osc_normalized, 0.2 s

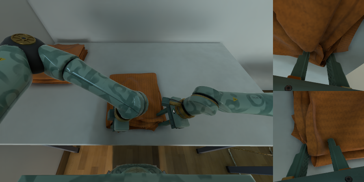R 355 -108 20, 6 47 -88, 99 9 11, 35. L 343 101 20, 6 44 -90, -99 -8 -10, 31. Base. Head 0 54. Camera 182 0 481, 58 0 -81, 0 -100 0

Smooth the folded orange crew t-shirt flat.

[0.026, 0.003, -0.003, 0.000, 0.000, 0.000, 0.55, 0.024, 0.002, 0.007, -0.013, 0.004, -0.001, 0.58, 0.000, 0.000, 0.000, 0.000, 0.000]
